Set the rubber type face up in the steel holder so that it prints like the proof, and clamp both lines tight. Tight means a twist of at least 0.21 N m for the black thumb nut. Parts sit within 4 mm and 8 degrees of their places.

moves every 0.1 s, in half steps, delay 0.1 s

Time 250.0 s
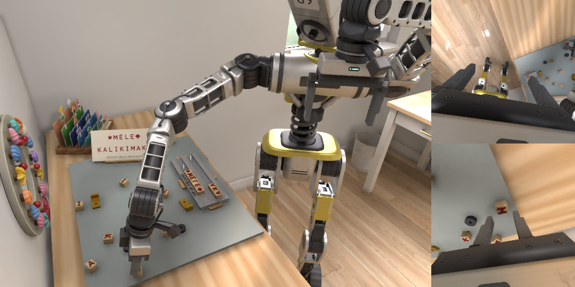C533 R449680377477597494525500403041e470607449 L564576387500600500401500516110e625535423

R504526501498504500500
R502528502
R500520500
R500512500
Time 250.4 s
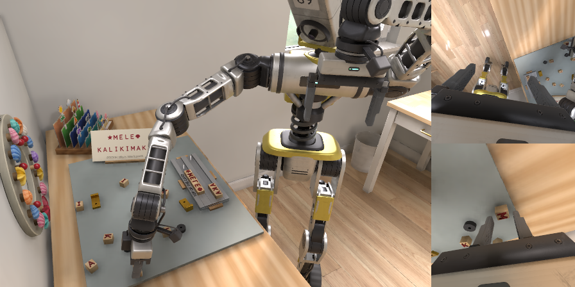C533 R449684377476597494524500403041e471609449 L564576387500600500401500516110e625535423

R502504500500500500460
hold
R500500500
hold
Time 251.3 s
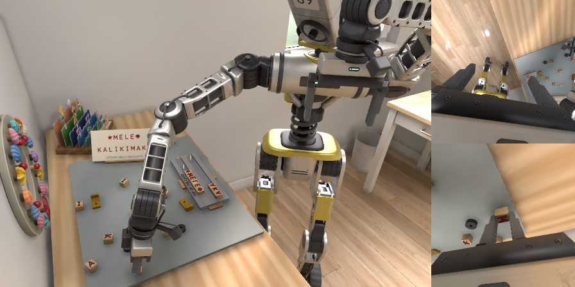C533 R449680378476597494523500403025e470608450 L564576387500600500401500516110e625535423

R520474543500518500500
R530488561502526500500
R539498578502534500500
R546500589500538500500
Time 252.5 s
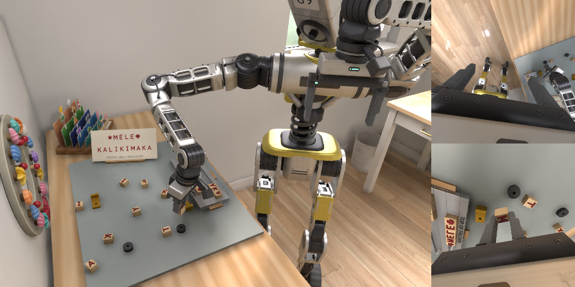C533 R475675428478597511451499413025e455600481 L564576387500600500401500516110e625535423

R548500591500542498500
R548502591500540498500
R550502592502540500500
R548500591502540500500
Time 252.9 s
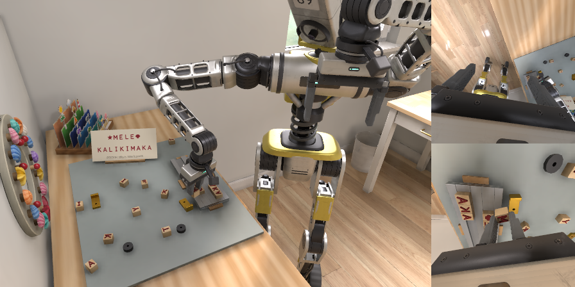C533 R486676448483597517427499432025e454596491 L564576387500600500401500516110e625535423

R544502581500536500500
R538504568500530500500
R528510550502522500500
R516516530500514498500
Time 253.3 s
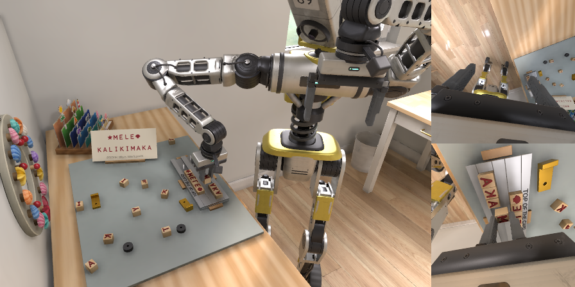C533 R495676465488597521412499452025e454593498 L564576387500600500401500516110e625535423

R507520515500508498500
R503520506
R502514502
R500508500
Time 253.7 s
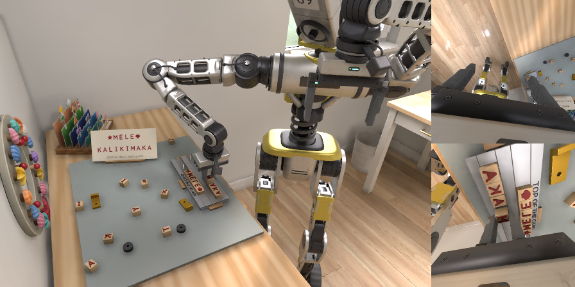C533 R496680468490597522410500457025e454593498 L564576387500600500401500516110e625535423

hold
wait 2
R500502498
R501506496
R503510493
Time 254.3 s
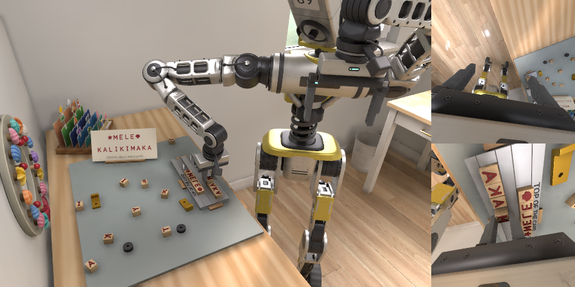C533 R496681468490597522410500456025e454594498 L564576387500600500401500516110e625535423

R503512493
R503512495
R503508495
hold
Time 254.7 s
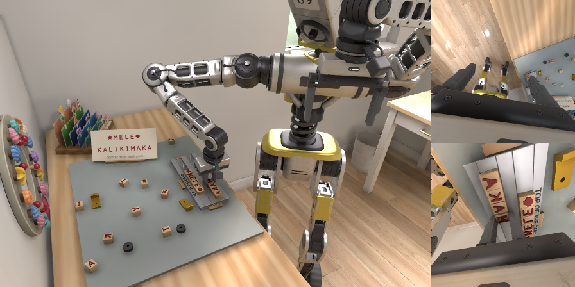C533 R497683466490597522410500457025e454596496 L564576387500600500401500516110e625535423

hold
hold
R500504498500500500513
hold
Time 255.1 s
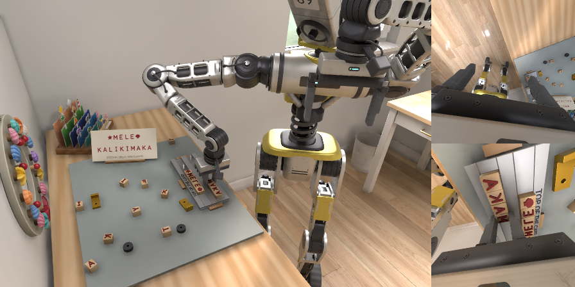C533 R497683466489597522410500457026e454597495 L564576387500600500401500516110e625535423

R500502500
hold
R500492500
R500480500
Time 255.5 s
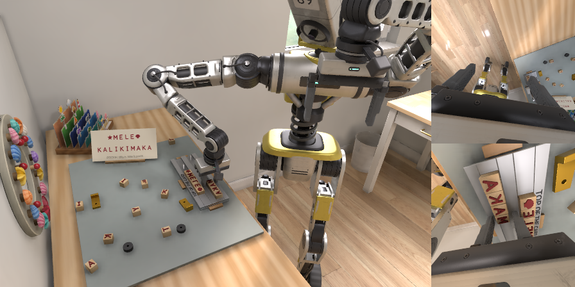C533 R497684466489597522410500457038e454597495 L564576387500600500401500516110e625535423

R496470499498502500500
R487470496498506498500
R468478490495514497503
R446488484491526498500
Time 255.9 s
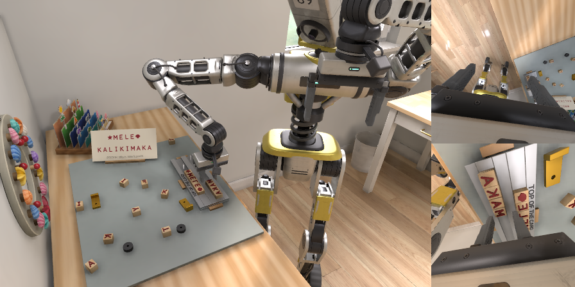C533 R495678465491597521409500459039e454593498 L564576387500600500401500516110e625535423

R427496479487534496500
R414498476485540497500
R408500475483542497500e511472547
R405500473484544499500
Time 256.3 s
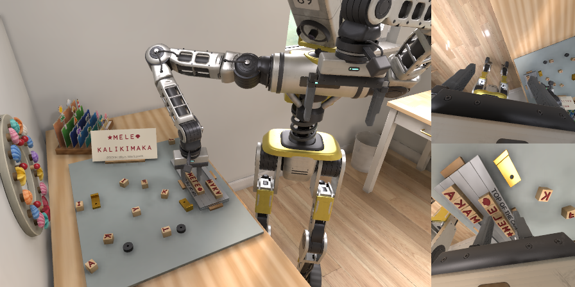C533 R478677461498599513401500485041e455584508 L564576387500600500401500516110e625535423

R403500474484544501500
R403500474482544501500
R403500472482544503500
R401500472485544505500
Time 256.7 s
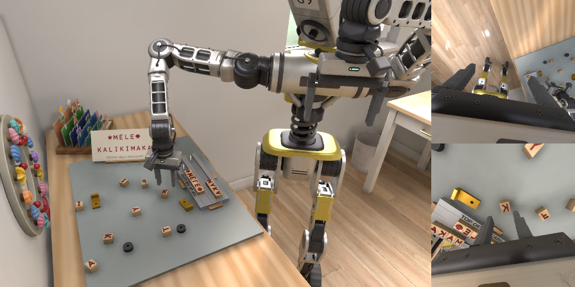C533 R458677455500600500402500518041e457581514 L564576387500600500401500516110e625535423

R401498474485542505500
R401498474483542507500
R401500474485544509500
R399500475486544511500
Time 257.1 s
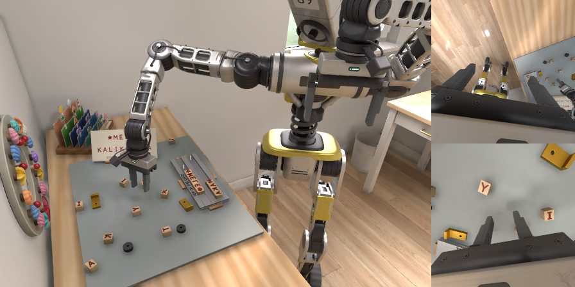C533 R436677449494599489413500549041e456582513 L564576387500600500401500516110e625535423

R397498475486544511500
R400498477488544512500
R400498477490542514500
R398500477490542514500
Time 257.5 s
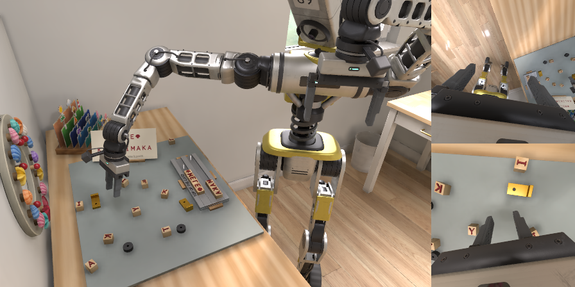C533 R414676444482597484434500575041e455585507 L564576387500600500401500516110e625535423

R402500480490542514500
R415500482492538514500
R434504486496528511500
R455512490498518509500
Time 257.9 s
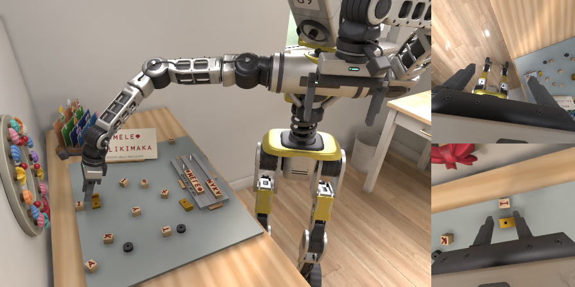C533 R394677439469594486459500591041e453592498 L564576387500600500401500516110e625535423

R475516495499510506500
R489514498
R496508501
R500502500498500500500
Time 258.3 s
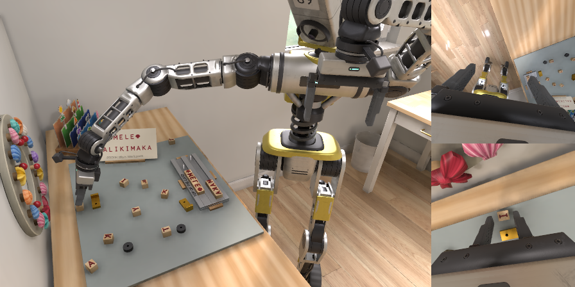C533 R389679438465593487465499594041e454596492 L564576387500600500401500516110e625535423

R500500500
hold
hold
R500514498
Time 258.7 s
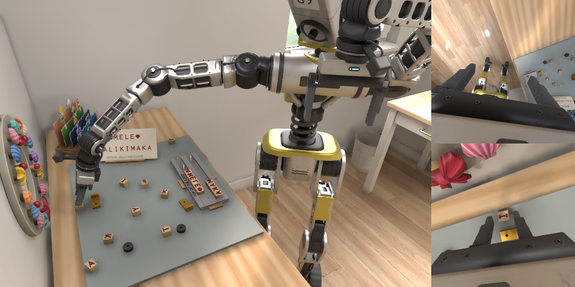C533 R389679438464592486465500594041e454596492 L564576387500600500401500516110e625535423

R500526498502502500500
R500528500
R500522500500500500500
R500512500
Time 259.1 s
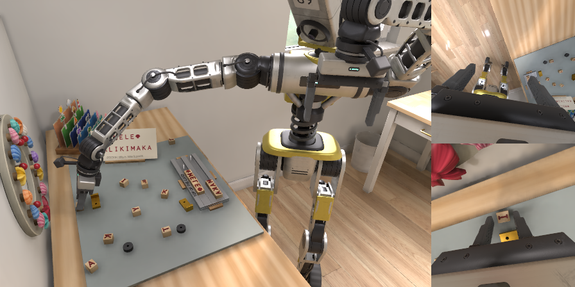C533 R389684438465593487466500594041e454598489 L564576387500600500401500516110e625535423

R500506500500500500460
hold
R500500500
hold
R500496500
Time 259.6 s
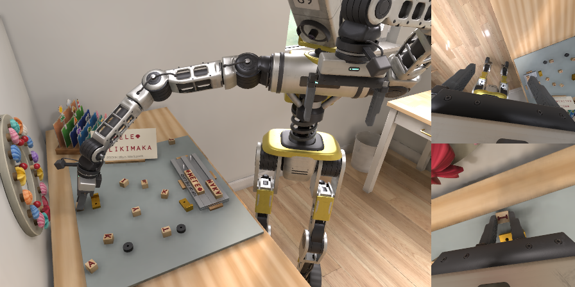C533 R389685438465593487465500594025e454599489 L564576387500600500401500516110e625535423

R500480500
R502462502
R511454504500494500500
R524456508500488500500
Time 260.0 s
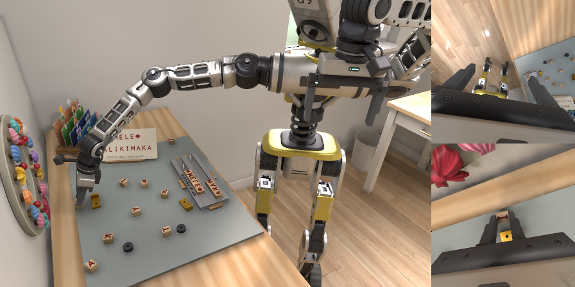C533 R390680438465593487465500594025e454597491 L564576387500600500401500516110e625535423

R547472513500478500500
R569488521500468500500
R591498527500458498500e507458570
R602500531500452498500e516458572
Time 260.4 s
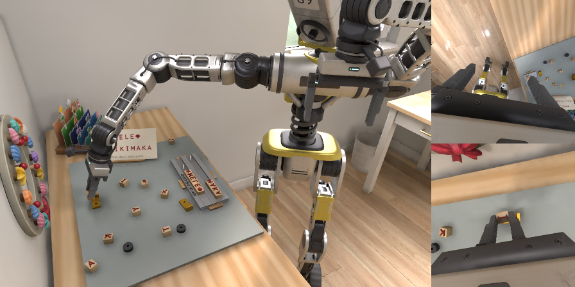C533 R401675442467592481448499585025e454588502 L564576387500600500401500516110e625535423

R608502532500452498500e518462564
R608502532500452498500
R608502532502450500500
R608502532502450500500
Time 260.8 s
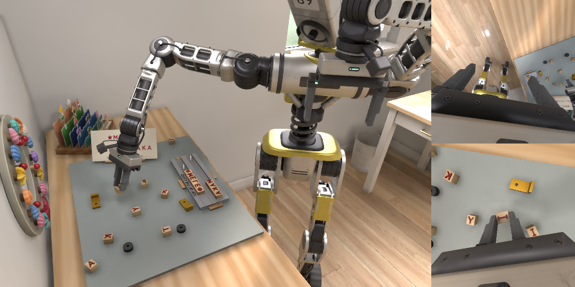C533 R424675449477593470421500561025e458580516 L564576387500600500401500516110e625535423

R608502532500450498500
R608502534500450498500e521472535
R608502534500450500500
R608502534500452500500
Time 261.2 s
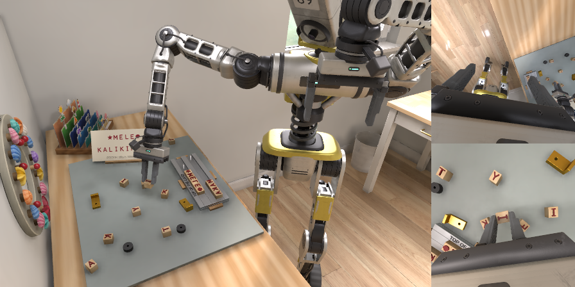C533 R448675456489593464404499528025e462572524 L564576387500600500401500516110e625535423

R608502534502452498500
R608500534502450498500
R609502536500450500500
R604502535500452500500
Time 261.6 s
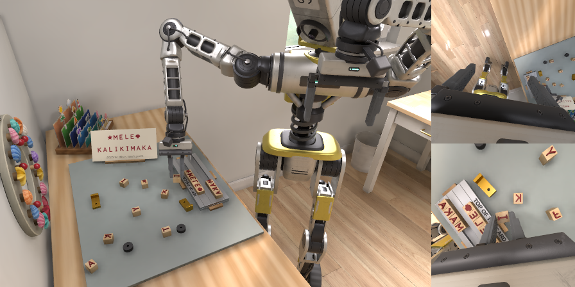C533 R471675464503593463400499491025e466567528 L564576387500600500401500516110e625535423

R596502532500456498500
R583506529502464498500
R559510519502474500500
R535516512500484500500
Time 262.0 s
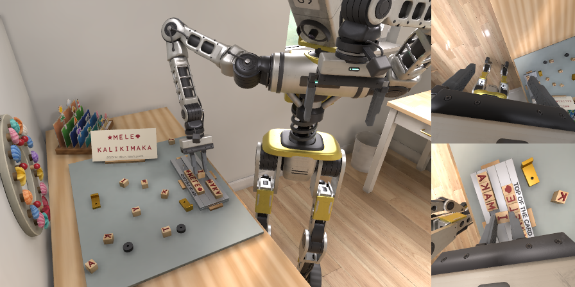C533 R492676471514593466408500460025e467568531 L564576387500600500401500516110e625535423

R518520507500492500500
R507522503
R502516502
R500508500
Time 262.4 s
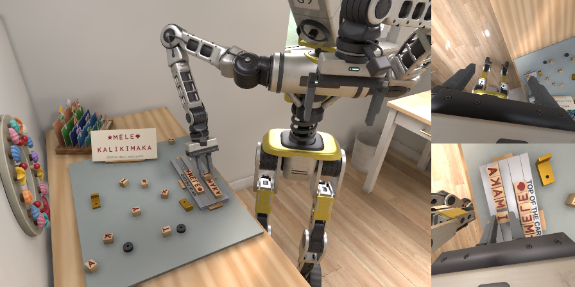C533 R494680472516593466410499457025e466572531 L564576387500600500401500516110e625535423

hold
hold
hold
R502502498
R501506496
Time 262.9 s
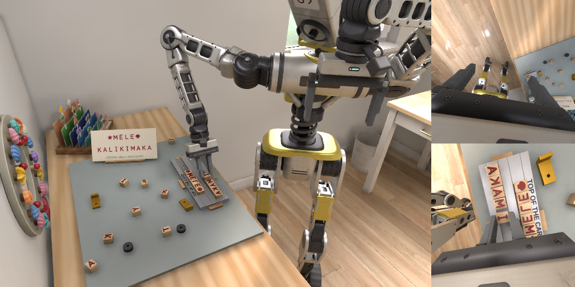C533 R494680472516593466410500457025e466573531 L564576387500600500401500516110e625535423

R503510493500498500500
R503512493
R503512493
R503508495
